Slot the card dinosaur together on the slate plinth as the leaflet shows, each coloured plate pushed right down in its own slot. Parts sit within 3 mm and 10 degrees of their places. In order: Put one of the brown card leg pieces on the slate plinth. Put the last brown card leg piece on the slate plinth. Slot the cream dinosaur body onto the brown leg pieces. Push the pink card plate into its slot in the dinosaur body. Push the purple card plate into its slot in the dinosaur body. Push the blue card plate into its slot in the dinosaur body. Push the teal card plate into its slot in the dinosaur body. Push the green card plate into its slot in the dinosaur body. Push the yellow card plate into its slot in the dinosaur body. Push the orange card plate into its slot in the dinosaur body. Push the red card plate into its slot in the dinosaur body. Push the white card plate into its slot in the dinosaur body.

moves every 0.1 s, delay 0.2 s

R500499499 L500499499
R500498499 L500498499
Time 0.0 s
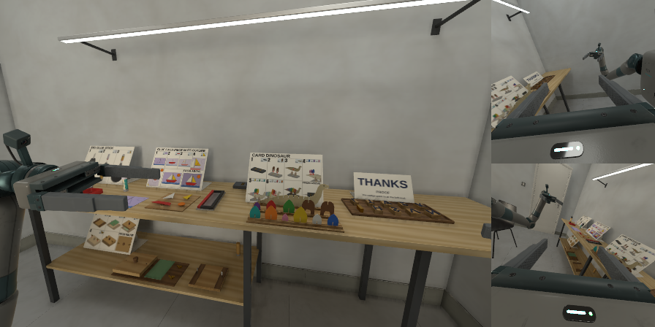C512 R591549310416507553551479583128e643627260 L450531340600507505504510401128e379607310 E503511

R500496499e500497500 L500496499e501497500
R499492499e499493501 L499492499e501494500
R499488499e499489501 L499488499e501489500
R499483499e499485501 L499484499e500485500
R500479499e499481500 L500480499e500481500
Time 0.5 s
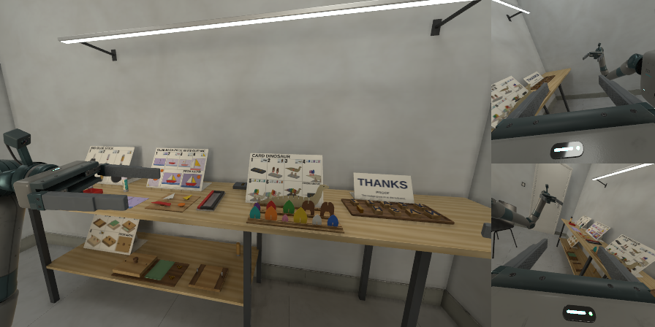C512 R591549310416507553551479583128e644627260 L450531340600507505504510401128e379607311 E503511

R500475499e500476500 L500475498e500476500
R500471498e501473500 L500471498e500473501
R499468498e503469501 L499467498e500469502
R499467499e503468501 L499467499e500469503
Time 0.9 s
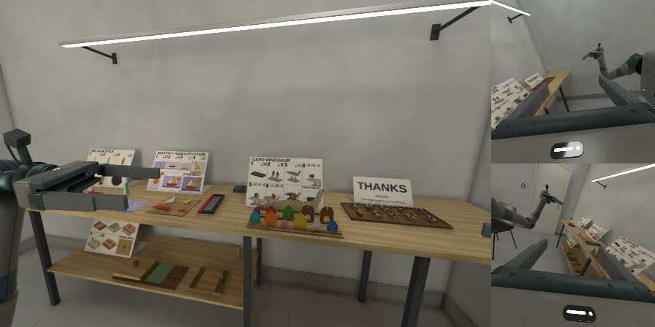C512 R591548310416507553551479583128e643628261 L450531340600507505504510401128e379608311 E503511

R499469499e502470501 L499469499e501471502
R500471499e500473500 L500472499e501473501
R500471499e500472500 L500471499e501473500
R500471499e499472500 L500471499e501472500
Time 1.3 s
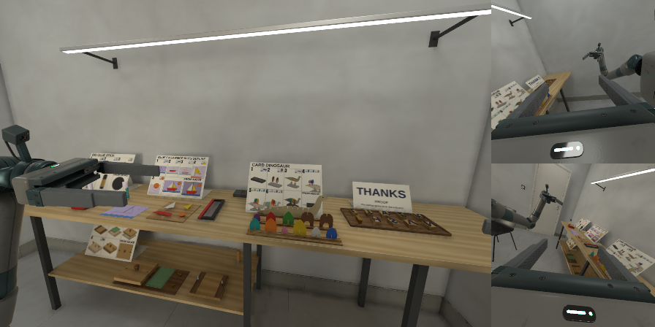C512 R591547310416507553551479583128e645627261 L450529340600507505504510401128e378606311 E503511

R500471499e499472501 L499471499e501472500
R499471499e499472501 L499471499e500472500
R499472499e499473501 L499472499e500473500
R499471499e500472500 L500471499e500472500
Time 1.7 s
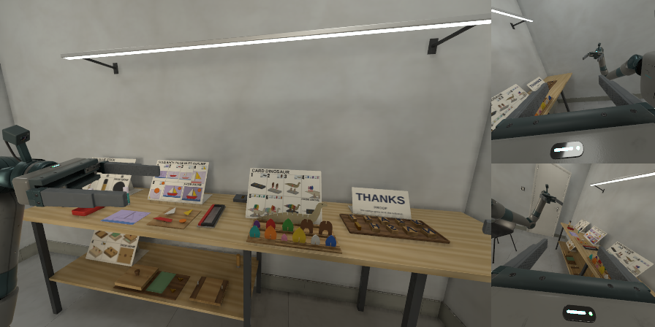C512 R591547310416507553551479583128e644627261 L450529340600507505504510401128e378606311 E503511

R500471499e499473500 L500472498e501473500
R500470498e500471500 L500470498e501472500
R500471498e499472500 L499471498e501472500
R499470499e500471501 L499470499e501471501
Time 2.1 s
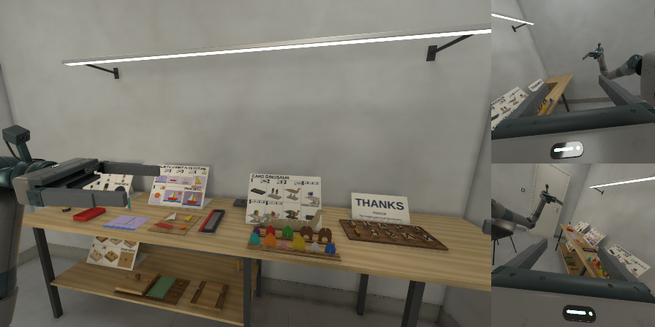C512 R591547310416507553551479583128e644627261 L450529340600507505504510401128e378606311 E503511

R499471499e500472501 L499471499e501472501
R499471499e500472501 L499471499e501472501
R500472499e499473500 L500472499e501473500
R500470499e499472500 L500470499e501472500
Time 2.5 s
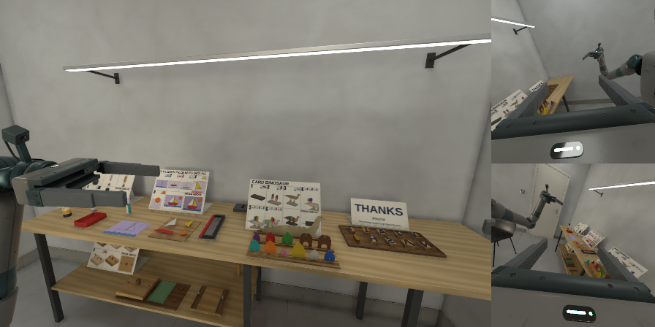C512 R591547309416507553551479583128e645626261 L450529340600507505504510401128e378606311 E503511

R500471498e499472500 L500471498e501472500
R499471498e499472501 L499471498e501472500
R499471498e500472501 L499471499e500472500
R499471499e500472501 L499471499e500472501
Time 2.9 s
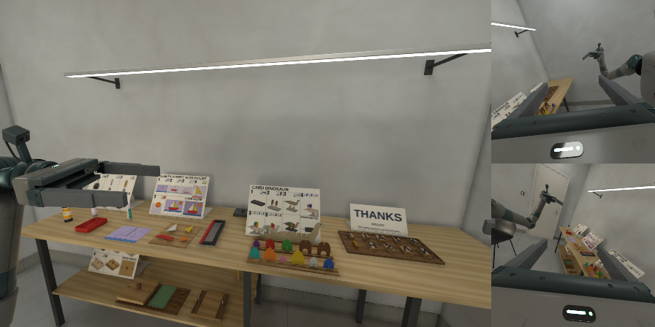C512 R591547309416507553551479583128e644627260 L450529340600507505504510401128e378606311 E503511

R500471499e500473501 L499472499e501473501
R500472499e499474500 L500473498e501474500
R500472499e499473500 L500472498e501473500
R499471499e499472500 L500471498e501472500
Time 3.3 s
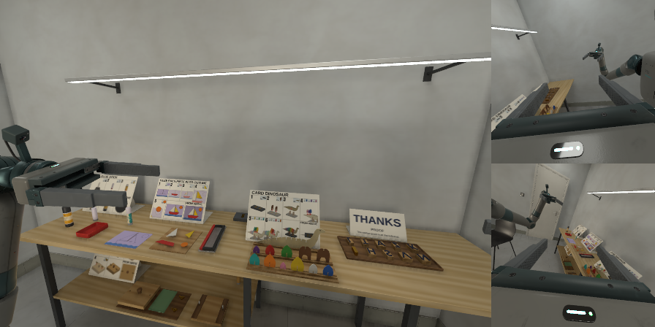C512 R591547309416507553551479583128e645626261 L450529340600507505504510401128e378606311 E503511

R499470498e499472501 L499470499e501471500
R499469498e500470501 L499469499e501470501
R499470498e500471501 L499470499e501471501
R499471499e500472501 L499471499e501472501
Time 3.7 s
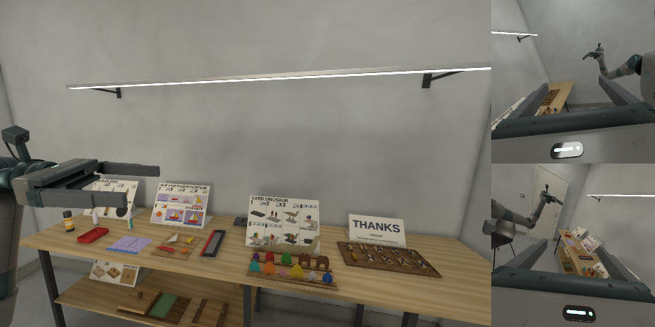C512 R591547309416507553551479583128e644627260 L450530340600507505504510401128e378607311 E503511

R500473499e499474500 L500472499e501474500
R500471499e500472500 L500471498e501472500
R500470499e500472500 L500470498e501472500
R499470498e500471501 L499471498e501472500
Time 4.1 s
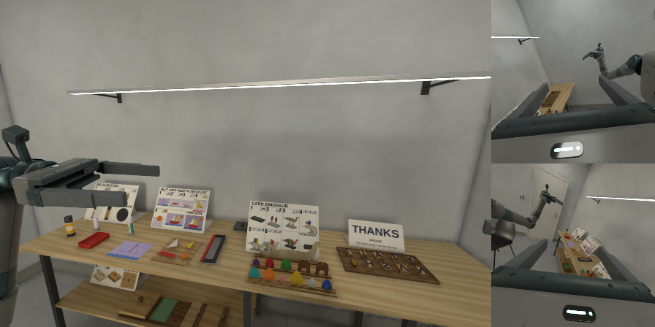C512 R591547309416507553551479583128e644627260 L450529340600507505504510401128e378606311 E503511

R499471498e499472501 L499471498e501472500
R499472498e499473501 L499472499e501473500
R499473499e498474501 L499473499e501474500
R500476499e497477500 L499476499e501477499
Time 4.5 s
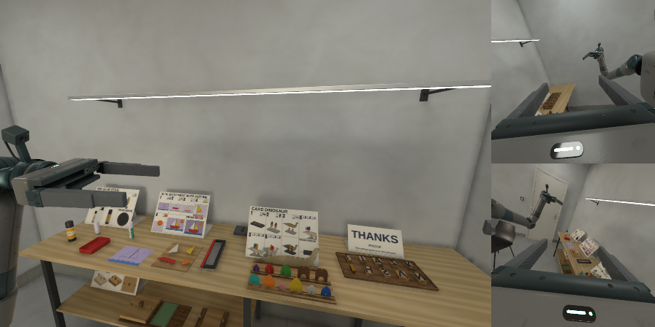C512 R591547309416507553551479583128e644627260 L450529339600507505504510401128e378606311 E503511

R500480499e496481500 L499480499e501480498
R500484498e497485500 L500484498e501485498
R499489498e498490500 L500489498
R499493499
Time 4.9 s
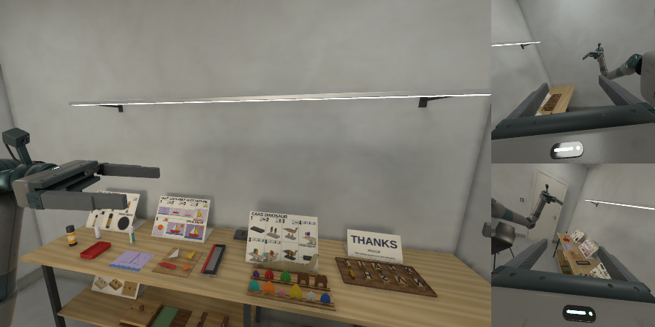C512 R591548309416507553551479583128e644628260 L450531340600507505504510401128e378607310 E503511

R499496499 L499496499
hold
hold
hold
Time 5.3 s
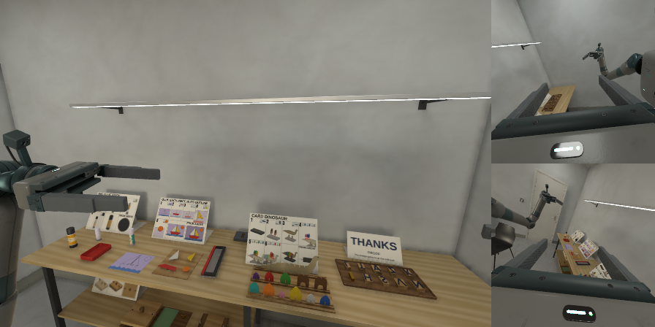C512 R591549309416507553551479583128e643627260 L450531340600507505504510401128e378607310 E503511

hold
B502502498
B505507494
B509512488
B513518483
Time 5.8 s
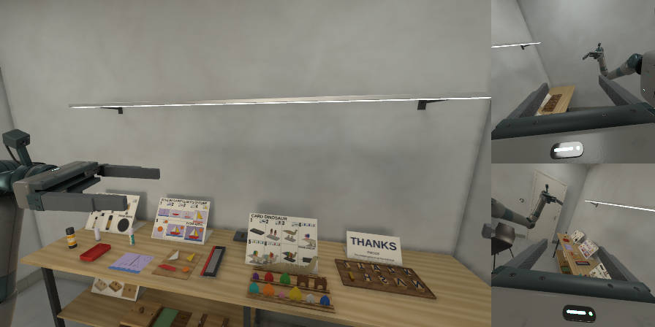C512 R591549309416507553551479583128e643627261 L450531340600507505504510401128e378607310 E503511

B518523479
B522528474
B525532469
B528536465
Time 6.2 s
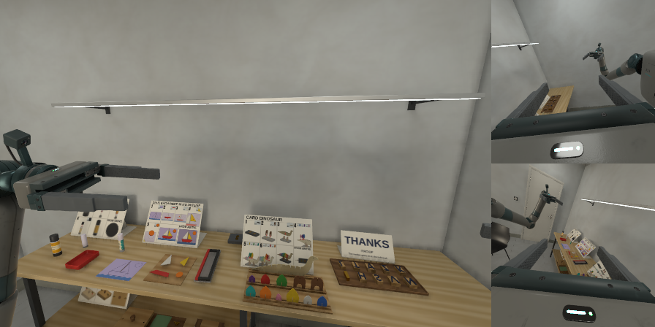C512 R591549310416507553551479583128e644627261 L450531340600507505504510401128e378607308 E503511

B532540462
B536543458
B538547454
B541550451
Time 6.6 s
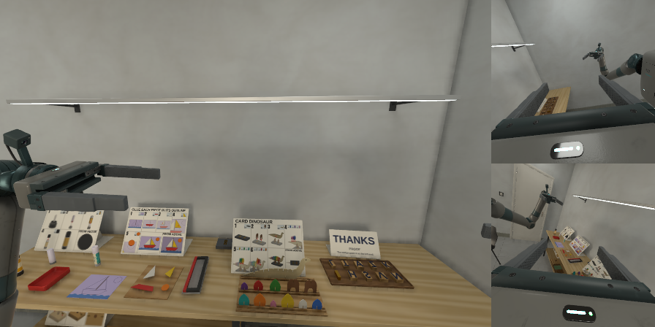C512 R591549310416507553551479583128e645627261 L450531340600507505504510401128e379607307 E503511

B543552449
B545554447
B546556446
B547557444
